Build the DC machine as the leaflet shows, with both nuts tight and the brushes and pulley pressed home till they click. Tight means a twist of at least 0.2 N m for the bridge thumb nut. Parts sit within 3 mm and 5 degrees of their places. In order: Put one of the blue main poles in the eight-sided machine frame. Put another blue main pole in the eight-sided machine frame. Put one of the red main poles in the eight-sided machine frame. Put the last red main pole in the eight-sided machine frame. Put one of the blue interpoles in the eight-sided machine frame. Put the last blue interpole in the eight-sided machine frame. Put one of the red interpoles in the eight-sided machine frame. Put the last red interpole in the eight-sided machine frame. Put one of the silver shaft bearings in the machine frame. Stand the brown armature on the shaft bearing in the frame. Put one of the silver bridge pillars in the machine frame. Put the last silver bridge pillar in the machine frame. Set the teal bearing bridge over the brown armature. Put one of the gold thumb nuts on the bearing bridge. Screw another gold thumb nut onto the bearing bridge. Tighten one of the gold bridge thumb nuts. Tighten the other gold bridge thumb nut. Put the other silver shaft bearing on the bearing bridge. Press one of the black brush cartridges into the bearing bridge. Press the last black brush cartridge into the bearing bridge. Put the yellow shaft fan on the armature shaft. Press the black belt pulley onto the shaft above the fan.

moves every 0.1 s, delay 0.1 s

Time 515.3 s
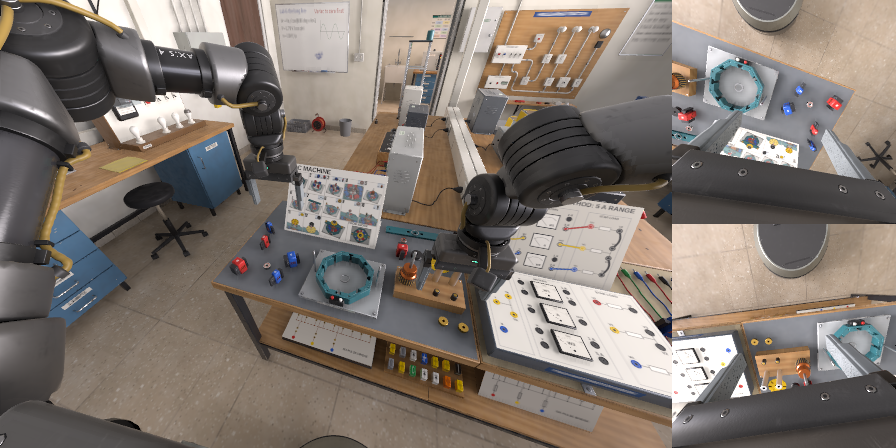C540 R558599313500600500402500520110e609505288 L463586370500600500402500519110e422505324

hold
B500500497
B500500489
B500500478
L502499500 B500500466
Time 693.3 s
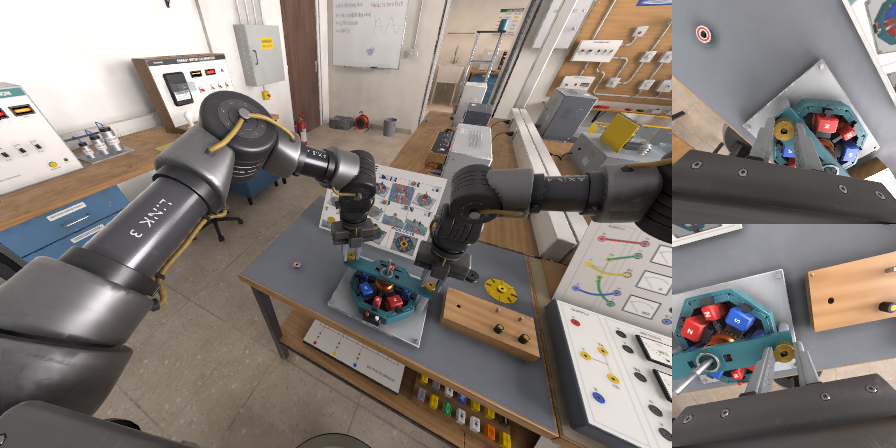C540 R563628336500600500585500447027e609535303 L512629361500600499600500507027e464530333

R500500498500559500500 L501499500500557499500
R500500498500559500500e501501500 L501499500500557499500e500499500
R500500498500559501500e500498500 L501499500500556499500e498500500
R500499498500560501500 L502499500500557499500e496504502
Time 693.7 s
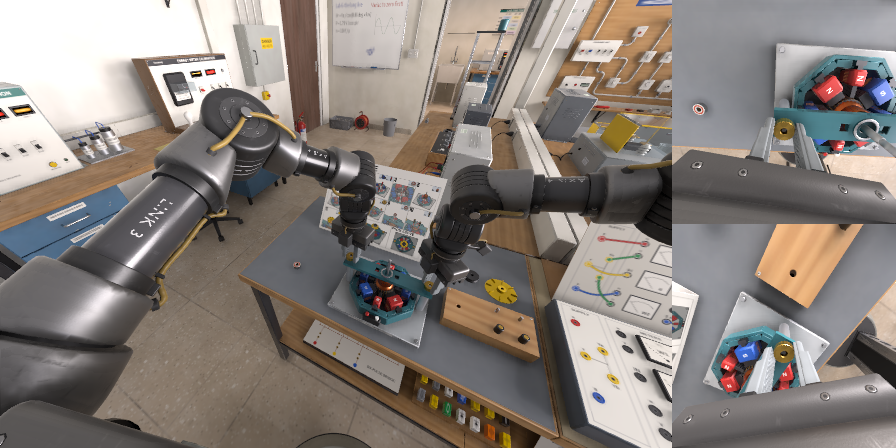C540 R563628336500600500518500402027e608536303 L512629362500600500574500433027e464530333

R500499498500559500500e500500500 L501499500500557499500e497502501
R500499499500560500500e499499500 L501499500500558499500e499501501
R500499499500560500500 L501499500500557499500e499499500
R500499499500559500500e501503500 L501498500500557499500e500499500
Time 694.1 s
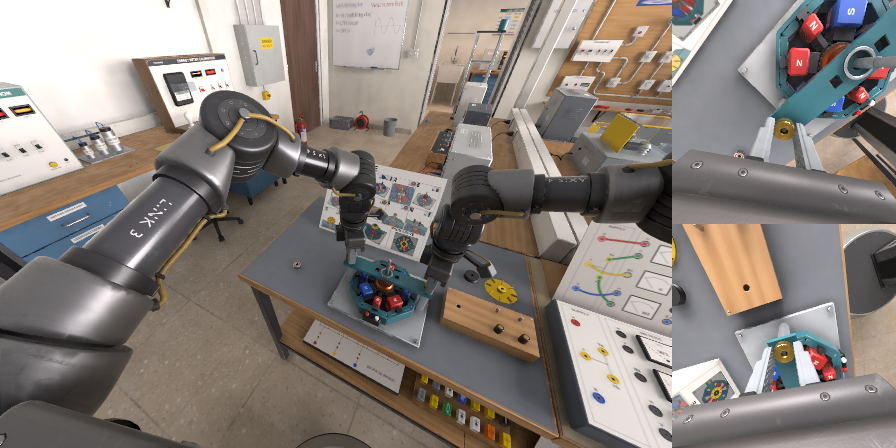C540 R563628335500600500439500421027e608535303 L512629362500600500502500400026e463531333

R500499499500558500500e500498500 L501498500500556499500e500499500
R500499499500555500500 L501498500500557499500
R500499499500536500500e500500500 L501498500500557499500
R500499499500515500500 L501498500500553500500
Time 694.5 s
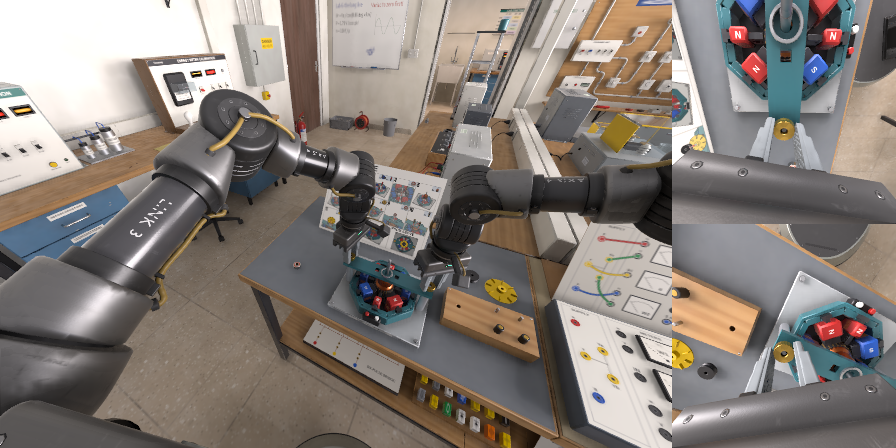C540 R563629335500600500400500490027e609536303 L512630362500600500429500429027e464530333

L501498500500534500500
L501498500500514500500
hold
hold
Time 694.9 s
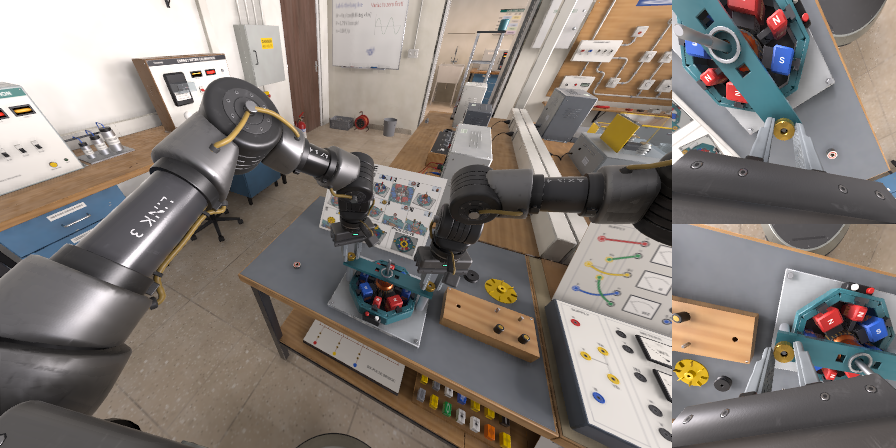C540 R563628335500600500400500504027e608536303 L512629362500600499404500473026e466527331

hold
R500499499500496500510 L501498500500496500510
R500499499500476500505 L501498500500477500506
R500499499500455500500 L501498500500457500500
